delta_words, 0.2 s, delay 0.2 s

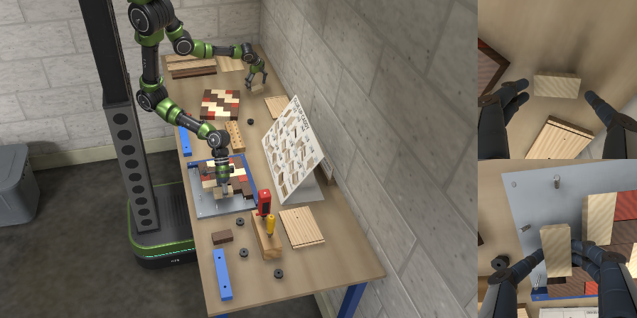R -65 1274 1134, -1 100 0, -22 -1 98, 34, tips 0 -26 145, 12 26 146, -12 26 146. L 101 1291 1948, 0 100 0, 83 0 56, 86, tips 0 52 146, 12 -51 147, -12 -51 147. Base. Camera 1345, 0 69 72, 100 0 0

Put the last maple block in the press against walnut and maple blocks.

R right 2 down 24 away 1 tipaway 0 close 15t500506499i500495498m500495498 L right 1 down 25 tipaway 0 close 10t500496499i500506499m500505499 B500500500
